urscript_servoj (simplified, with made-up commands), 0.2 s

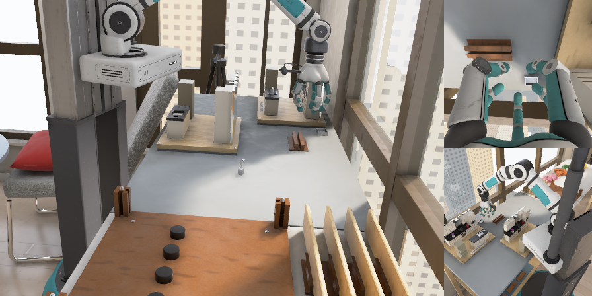R joints -23 46 83 -4 51 -28, 636 227 95, 1 -5 -100, 61 79 -4, 57, tips 0 -37 147, 35 -11 147, 21 29 147, -21 29 146, -35 -11 146. Torso joints 762. Base. Camera 880 -1241 518, -33 87 -37, 93 37 4
servoj([-0.3946, 0.8062, 1.4490, -0.0648, 0.8968, -0.4807])
rq_move(162)
set_thumb([0.000, -0.037, 0.147])
set_index([0.035, -0.011, 0.147])
set_middle([0.021, 0.029, 0.147])
set_ring([-0.021, 0.029, 0.146])
set_little([-0.035, -0.011, 0.146])
set_torso([0.762])
set_base([0.000, 0.000, 0.0000])

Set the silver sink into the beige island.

servoj([-0.4039, 0.9106, 1.3210, -0.0340, 0.9128, -0.2497])
set_thumb([0.000, -0.038, 0.147])
set_index([0.036, -0.011, 0.147])
set_middle([0.022, 0.030, 0.147])
set_ring([-0.022, 0.030, 0.147])
set_little([-0.036, -0.012, 0.147])
set_base([0.000, 0.000, 0.0001])
